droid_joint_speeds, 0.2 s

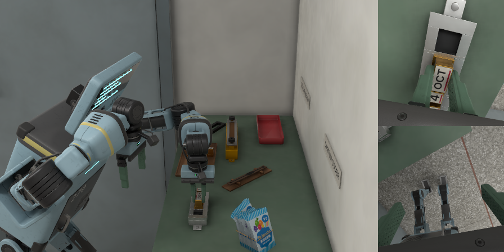R joints 157 39 -86 106 -54 107 -106, 398 -165 246, 0 0 -100, 0 -100 0, 110. L joints 131 15 -91 83 -80 94 -8, 536 36 63, 1 0 -100, -97 -24 -1, 21. Torso joints 367. Base. Camera 999 -1322 960, -31 86 -40, 94 33 -3

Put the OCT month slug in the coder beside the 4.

[0.00, 0.00, 0.00, 0.00, 0.00, 0.00, 0.00, 0.00, -0.03, 0.01, -0.01, 0.02, -0.02, -0.02, 0.01, 1.00, 0.000, 0.000, 0.000, 0.00]
